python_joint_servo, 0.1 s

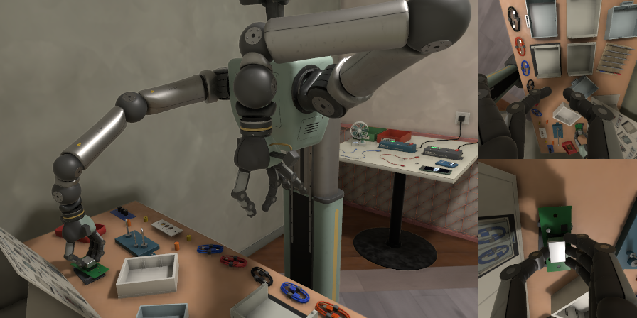R joints 85 16 -124 48 -63 21 -70, 646 -239 48, -7 -1 -100, -95 -30 7, 22, tips 0 -20 145, 23 18 146, 0 19 146, -23 19 146. L joints 144 60 -130 127 -82 24 -30, 414 324 345, 1 1 -100, 100 0 1, 18, tips 0 18 145, 23 -103 129, 0 -17 147, -23 -103 129. Torso joints 811. Base. Camera 814 805 645, -57 -76 -30, -79 61 -5
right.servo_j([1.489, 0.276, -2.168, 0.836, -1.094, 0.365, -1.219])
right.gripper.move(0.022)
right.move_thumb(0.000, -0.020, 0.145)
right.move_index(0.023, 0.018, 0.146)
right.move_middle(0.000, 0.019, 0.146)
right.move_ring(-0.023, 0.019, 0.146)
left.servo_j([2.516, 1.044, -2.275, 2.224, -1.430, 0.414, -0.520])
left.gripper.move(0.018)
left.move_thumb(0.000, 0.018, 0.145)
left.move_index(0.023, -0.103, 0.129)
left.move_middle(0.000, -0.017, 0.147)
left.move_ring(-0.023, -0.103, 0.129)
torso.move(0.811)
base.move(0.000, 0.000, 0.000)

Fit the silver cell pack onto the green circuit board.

right.servo_j([1.486, 0.276, -2.168, 0.833, -1.092, 0.364, -1.220])
right.gripper.move(0.008)
right.move_thumb(0.000, -0.001, 0.136)
right.move_index(0.023, 0.007, 0.141)
right.move_middle(0.000, 0.009, 0.143)
right.move_ring(-0.023, 0.009, 0.142)
left.move_thumb(0.000, 0.019, 0.144)
left.move_index(0.023, -0.102, 0.128)
left.move_middle(0.000, -0.018, 0.146)
left.move_ring(-0.023, -0.102, 0.128)
